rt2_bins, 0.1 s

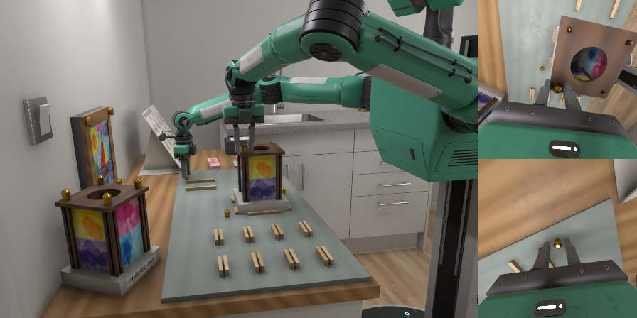R 745 -439 839, 0 0 -100, -26 -97 0, 30. L 559 -86 1008, 1 0 -100, -100 0 -1, 28. Base. Camera 688 881 1225, -11 -96 -25, -99 12 -3

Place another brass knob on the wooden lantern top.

0 128 128 127 128 128 128 186 128 128 128 128 128 128 189 128 128 128
